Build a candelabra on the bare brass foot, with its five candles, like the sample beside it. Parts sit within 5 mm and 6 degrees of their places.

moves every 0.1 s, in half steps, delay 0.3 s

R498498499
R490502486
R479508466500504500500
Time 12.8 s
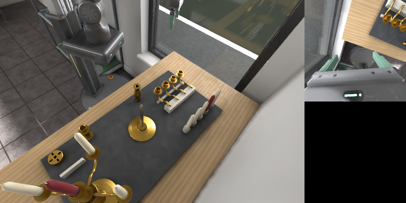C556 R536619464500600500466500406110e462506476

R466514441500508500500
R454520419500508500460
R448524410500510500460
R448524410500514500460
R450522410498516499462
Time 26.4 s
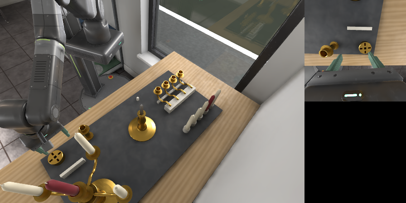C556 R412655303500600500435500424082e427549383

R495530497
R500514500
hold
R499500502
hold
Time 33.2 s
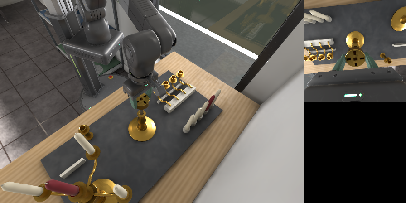C556 R495622333500600500427500431058e464528413

hold
R500500500
R502504501
R502506501
R499504502
R498504503
R498508503
R499514502
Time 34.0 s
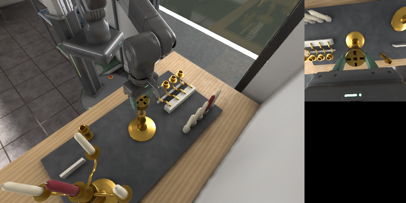C556 R495623333500600500427500431058e464528412

R499518502
R499528502
R498540503
R498544503
R499538502
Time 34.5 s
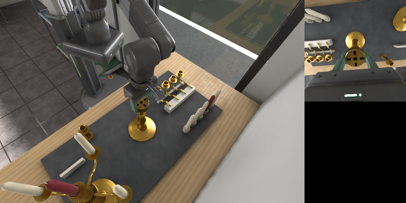C556 R495628333500600500427500431058e465530411

R501526503
R498518503
R498510503
R499504502
hold
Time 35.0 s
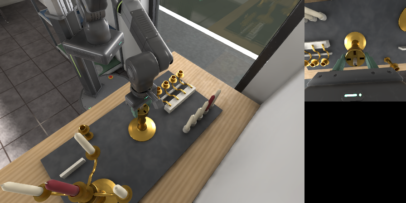C556 R495639333500600500427500431058e467533408

hold
R498500503500500500522
hold
hold
hold
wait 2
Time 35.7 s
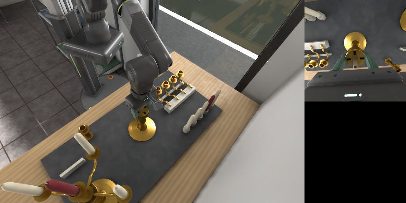C556 R495641333500600500427500431058e467534407

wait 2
R501470503500500500460
R501442503500500500460
R500416504498500499460
R503400507500500500462
R510392514
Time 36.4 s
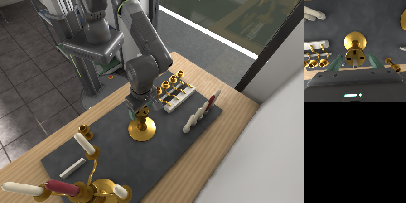C556 R495639333500600500427500431080e467533408

R519400522
R535420538
R550446555
R563482565
R569514571
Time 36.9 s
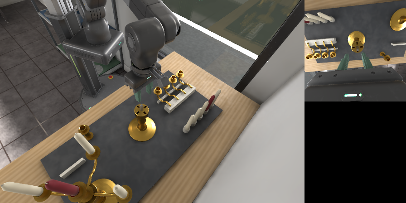C556 R498613336500600500427500431031e463525416

R567540570
R563554565
R552568556
R542582545
R531592534499500497500
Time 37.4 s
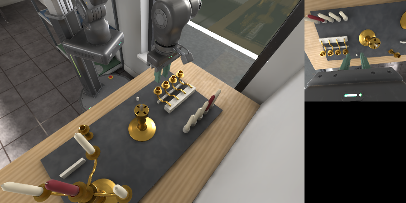C556 R515611353499600500427500431030e469521427

R520598524
R513600517
R509602513
R506602509
R504598505
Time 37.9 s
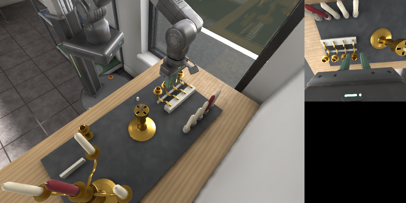C556 R526635364500600500427500432030e479527427

R500578504
R498552503
R499526502
R499510502
R499502502
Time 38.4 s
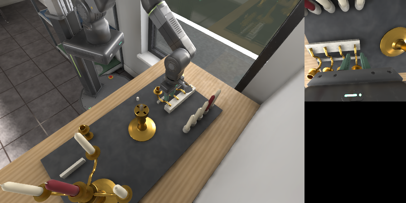C556 R528662365500600500427500431030e488539420

hold
hold
hold
R499512502
R498528503
R499530502
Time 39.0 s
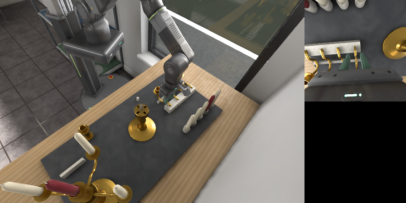C556 R528666365500600500427500431030e490541419

R499522502499502502500
R499512502
R499502502500500500500
hold
R499498502500500500470
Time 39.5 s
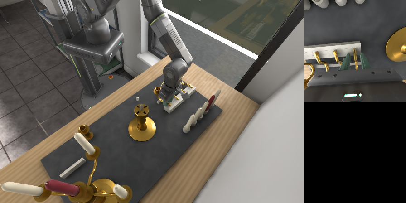C556 R528672365500600500427500432030e492545417

hold
hold
hold
hold
hold
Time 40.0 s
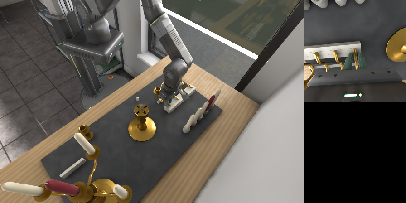C556 R528672365499600500427500432009e492546417

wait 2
R498476503
R498452503500498500500
R499432502500492500500
R496422500500486500500
R486410496500474500500
R474404493500462500500
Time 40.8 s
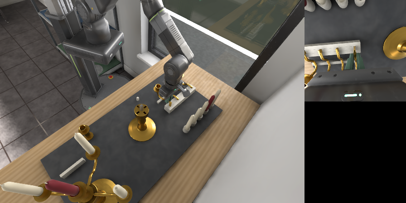C556 R528666365500600500428500431008e490542418

R460406489500456500500
R445412482499450502500
R432424476501444503500
R423434473501442503500
R422440463499440502500
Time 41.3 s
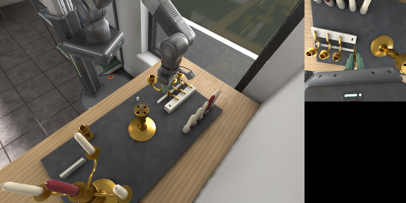C556 R522644363500600500449500414008e479529424

R427440454499440502500
R436440443501440503500
R446440435501440503500
R454446426499442502500
R462456422499446502500
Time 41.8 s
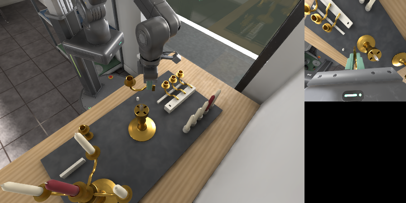C556 R501624352499600499509499400008e465520425

R467488425500454500500
R473526438500460500500
R482554461499468502500
R492562483499476502500
R497548498497486501500
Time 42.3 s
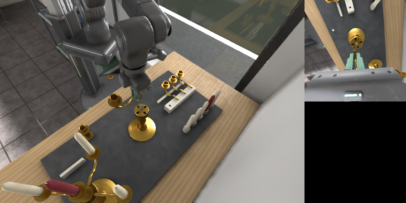C556 R489615331499600500556500417008e460524415

R499528502
R499510502
R499504502500500500500
hold
hold
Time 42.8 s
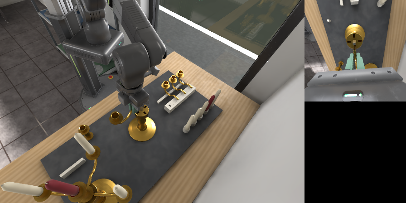C556 R488627327499600499568500427008e462531408

hold
R500500504497500501500
R500504504
R501504503
R501504503
R501506503
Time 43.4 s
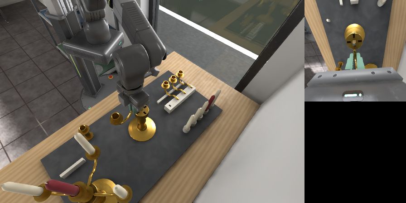C556 R488629327498600498568500427008e462531408

R498508503
R499512502
R499514502
R499516502
R498516503
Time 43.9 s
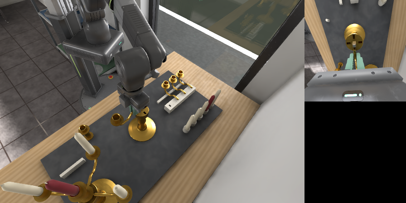C556 R488631327498600498568500427008e463532407

R498514503
R499508502
R499504502
hold
hold
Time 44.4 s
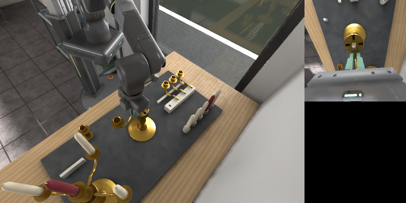C556 R488636327498600498568500427008e463533406

R498500503500500500522
hold
hold
hold
hold
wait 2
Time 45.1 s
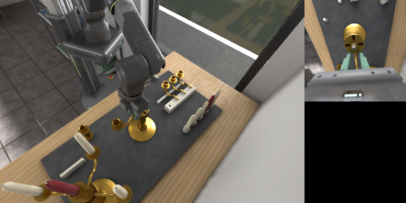C556 R488637327499600498568500427027e463534406

hold
R501470503500498500500
R503442507500494500500
R521432523500482500500
R540438542500472500500
R558468558500464500500
R570502570502456501500
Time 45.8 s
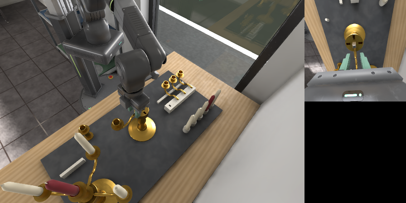C556 R488633327498600498569500428030e463531408

R573526572502450501500
R571538571500448500500
R568546569501446498500
R566550568503444499500
R566552568503442499500
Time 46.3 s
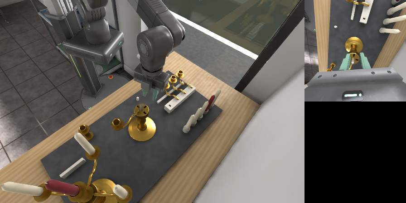C556 R505626343498600498591501459030e468526418

R566550568501442498500
R565550566500444500500
R565552566500446500500
R567552566501448498500
R566552565501452498500
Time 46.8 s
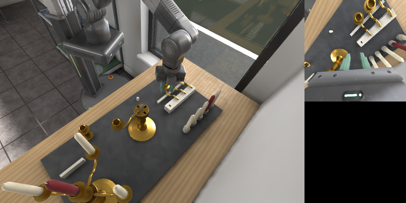C556 R524640361499600499599501513030e480529424

R564554564501458498500
R561554562501464498500
R544552547501474498500
R527544529500486500500
R511528512500494500500
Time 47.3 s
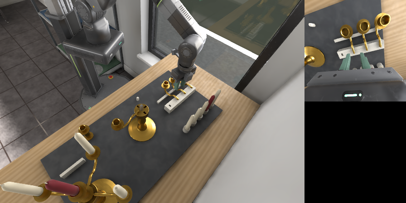C556 R543655379500600499582501557030e493537430

R502514504
hold
hold
hold
hold
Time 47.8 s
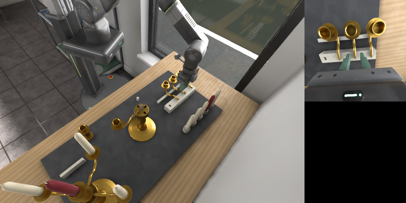C556 R550666386500600500573500568030e500543432

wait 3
R498514499
R498528499
R497530501
R499522502501498498500
R499512502
hold
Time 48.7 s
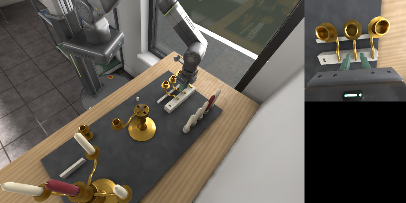C556 R550669386500600500573500568030e502545431

R499498502
R499498502500500500470
hold
hold
hold
hold
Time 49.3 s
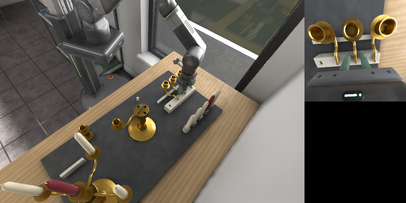C556 R550673386500600501573500569030e503547430

hold
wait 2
R497476501
R497452501498504499500
R497434498500516500500
R495426490500530500500
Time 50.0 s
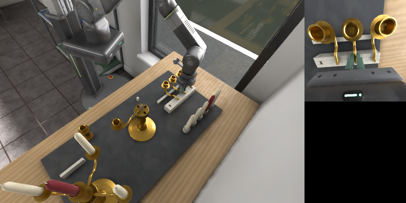C556 R550673386500600501573500569008e503547430

R490426475500546500500
R482432461500558500500
R479444451500564500500
R478456448500566500500
R478468448500566500500
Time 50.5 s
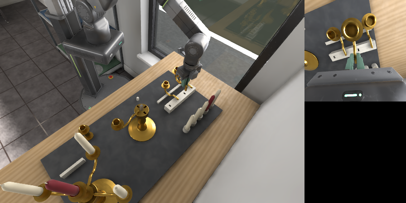C556 R548654381501600500589499545008e496538432

R479474451500566500500
R479476451500566500500
R479478451500566500500
R477480455500566500500
R474480455500564500500
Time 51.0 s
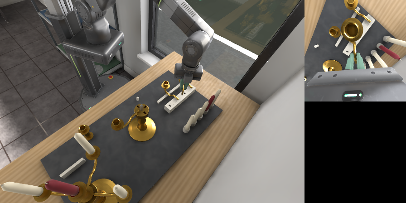C556 R542644367501600499599499483008e490536427

R472478459500564500500
R471480460500566500500
R471478460500566500500
R467480463501566498500
R464478463499566497500
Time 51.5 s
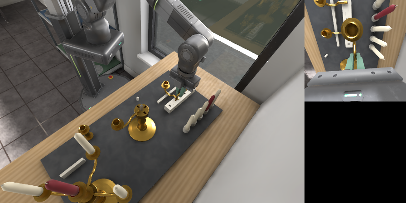C556 R536639355500600499574499432008e486537420

R462478467498566499500
R459478467500564500500
R457478466501564498500
R453476466501566498500
R449476468500566500500
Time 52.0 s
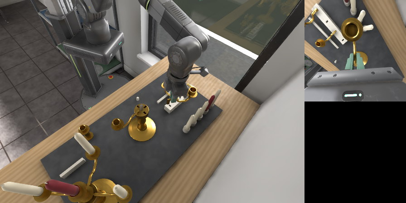C556 R526634343501600499512499401008e481536416

R443476467498566499500
R438476463498564499500
R436480462501558498500
R441488466501548498500
R462502478498528499500
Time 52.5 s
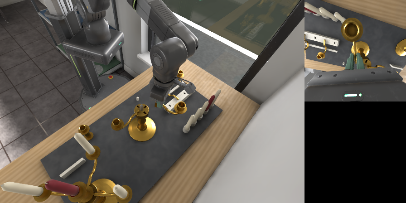C556 R514628334501600499456499410008e474535411

R484512492497510501500
R496510502
R499504502500500500500
hold
hold
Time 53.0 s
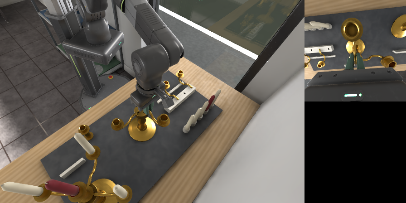C556 R501628326501600498427499432008e468535407

hold
hold
hold
R500498504
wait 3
R499498506
R497500508499500502500
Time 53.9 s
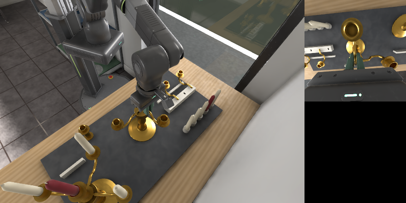C556 R501628326501600499427500432008e468535407

R499502506
R499506502
R499508502
R499508502
R498510503
R498514503
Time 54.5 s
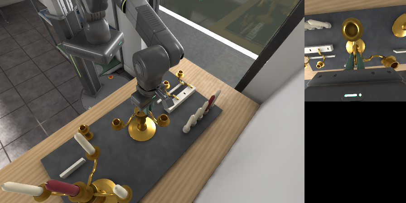C556 R501630327500600498427499431008e469535407

R498518503
R499518502
R499514502
R500508504
hold
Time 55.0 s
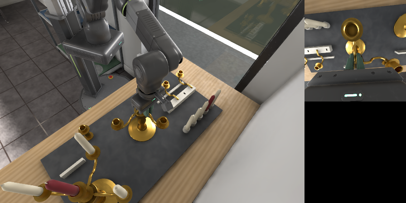C556 R501634327500600498427499431008e469536406

hold
R499498502
hold
R499498502500500500522
hold
